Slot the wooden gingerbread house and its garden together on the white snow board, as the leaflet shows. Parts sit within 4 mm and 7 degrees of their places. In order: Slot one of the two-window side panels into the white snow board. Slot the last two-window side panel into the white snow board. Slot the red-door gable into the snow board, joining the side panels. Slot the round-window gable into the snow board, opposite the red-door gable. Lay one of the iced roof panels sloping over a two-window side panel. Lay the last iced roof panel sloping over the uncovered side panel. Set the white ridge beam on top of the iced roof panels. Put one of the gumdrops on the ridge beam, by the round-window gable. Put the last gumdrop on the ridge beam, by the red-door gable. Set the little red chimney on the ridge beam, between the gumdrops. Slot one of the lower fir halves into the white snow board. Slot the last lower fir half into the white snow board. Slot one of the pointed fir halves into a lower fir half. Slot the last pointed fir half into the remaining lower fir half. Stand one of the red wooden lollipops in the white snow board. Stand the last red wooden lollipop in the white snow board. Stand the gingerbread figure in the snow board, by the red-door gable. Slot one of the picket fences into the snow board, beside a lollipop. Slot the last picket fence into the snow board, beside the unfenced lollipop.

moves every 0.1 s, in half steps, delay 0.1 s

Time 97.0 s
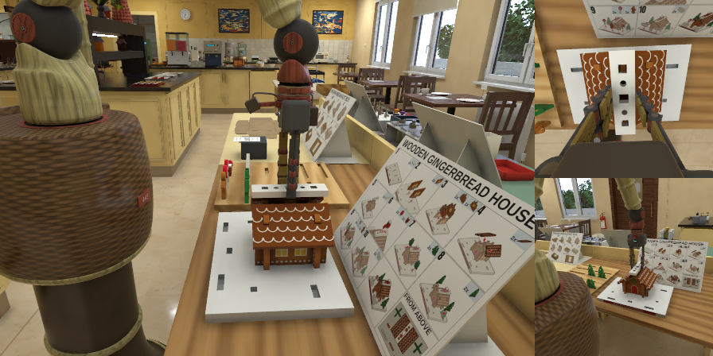C520 R512566419500600500508500400039e454410431

R498512498
R500510500
hold
R498498498
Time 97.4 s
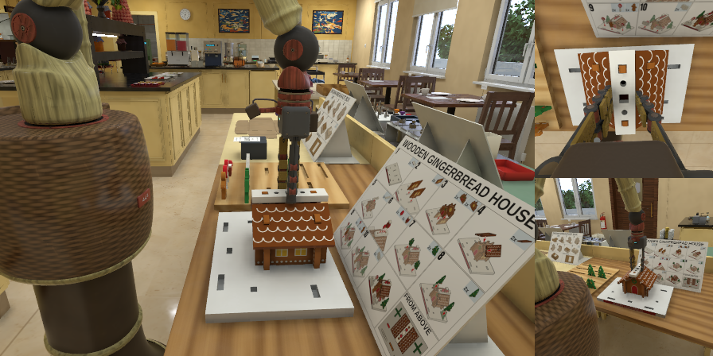C520 R513569419500600500508500400039e456412431

hold
hold
R498498498500500498516
hold
hold
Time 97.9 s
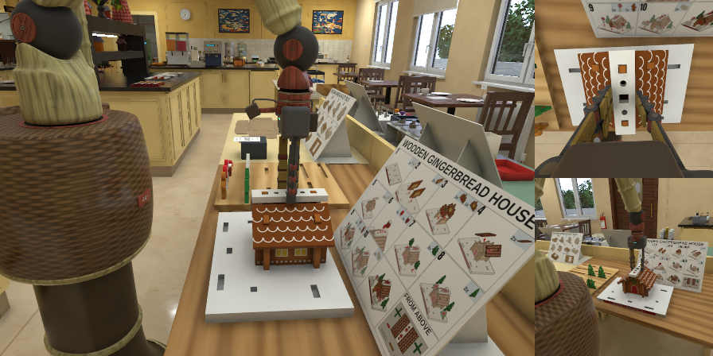C520 R512569419500600500508500400039e456411431

hold
hold
hold
hold
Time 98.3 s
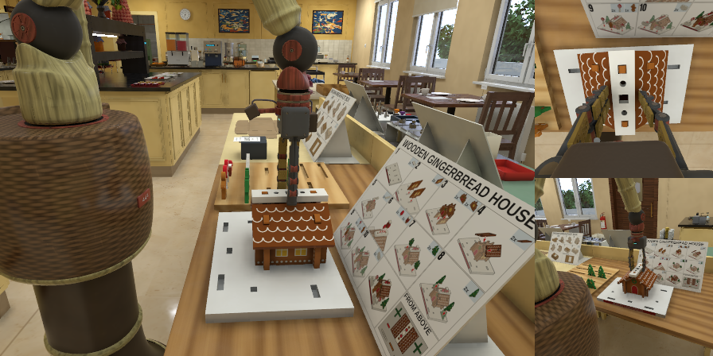C520 R512569419501600500508500400055e456411431

R498498500
hold
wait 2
R497462503500502500500
R492432512500504500482
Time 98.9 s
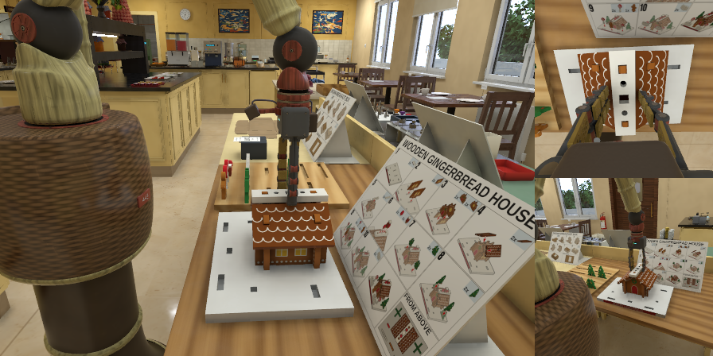C520 R512567419500600500508500400055e454410431

R483434545500514500500
R471460578500524502500
R467486598500530500500
R466504604500532500500
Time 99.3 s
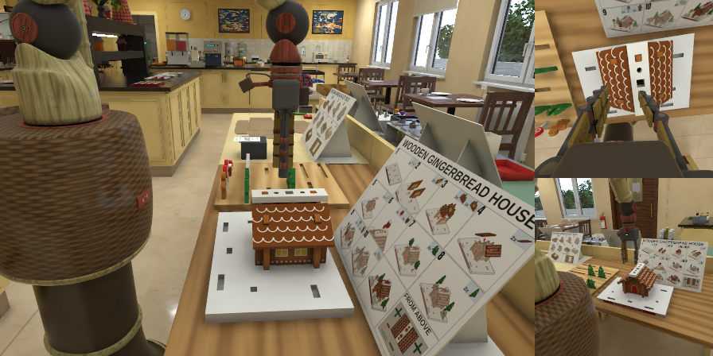C520 R507557434501600499492500400047e446402440

R464512603502532502500
R464514603502532502500
R463514601502534500500
R461512601502534500500
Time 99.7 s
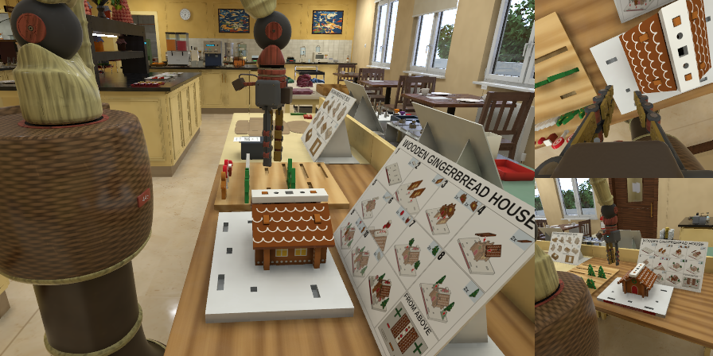C520 R500561457500600499467499406037e445402452

R464510603502532500500
R462512603502532500500
R464514603502532500500
R464512603504532501500
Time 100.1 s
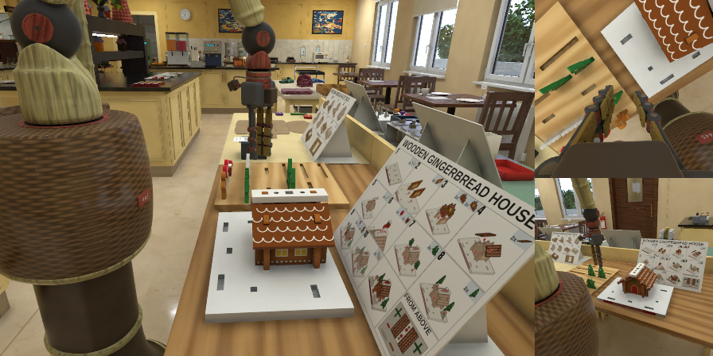C520 R492564480501600499445499416037e443403465

R464512603504534501500
R464512603502534500500
R464512603502532500500
R464512603502532500500
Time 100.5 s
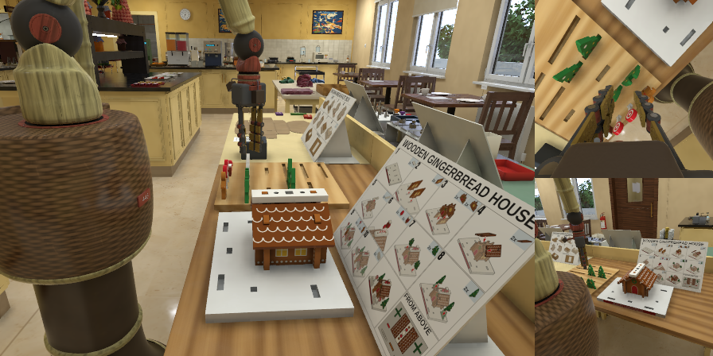C520 R485567503501600499426500433037e440406479

R464514603502532500500
R464514603504534499500
R464512603504534501500
R466512602502532502500
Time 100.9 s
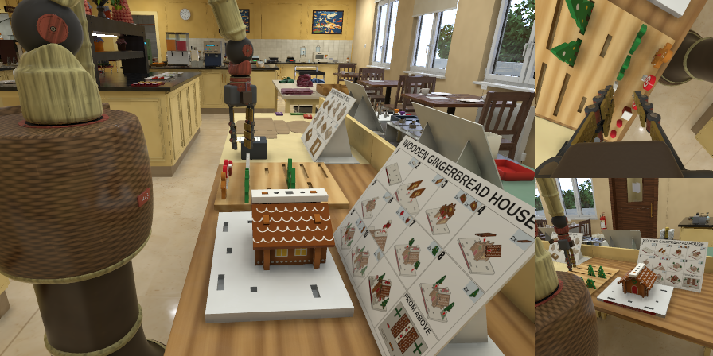C520 R477570526501600499412500453037e437410493

R464512603502532500500
R464512604502532500500
R464512604502534500500
R466516602502532500500
